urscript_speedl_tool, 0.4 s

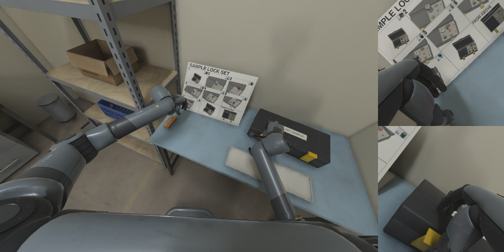R 417 561 387, 22 92 31, 54 -38 75, 76, tips 17 0 124, 28 93 125, 6 93 125, -13 40 66. L -45 545 540, 4 100 7, -57 8 -82, 34, tips 17 -22 123, 26 -72 125, 6 -72 124, -15 -72 121. Base. Camera 645, 0 79 61, 100 0 0

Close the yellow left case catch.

speedl(in_tool([0.000, 0.036, 0.013, 0.44, 0.00, -0.01]), a=5) # right
rq_move(65) # right
set_thumb([0.000, 0.006, 0.000]) # right
set_index([0.000, -0.005, 0.000]) # right
set_middle([0.000, -0.006, -0.001]) # right
set_ring([0.000, 0.000, 0.000]) # right
speedl(in_tool([0.000, 0.000, 0.000, 0.00, 0.00, 0.00]), a=5) # left
rq_move(165) # left
set_thumb([0.000, 0.000, 0.000]) # left
set_index([0.000, 0.000, 0.000]) # left
set_middle([0.000, 0.000, 0.000]) # left
set_ring([0.000, 0.000, 0.000]) # left
set_base([0.000, 0.000, 0.000])
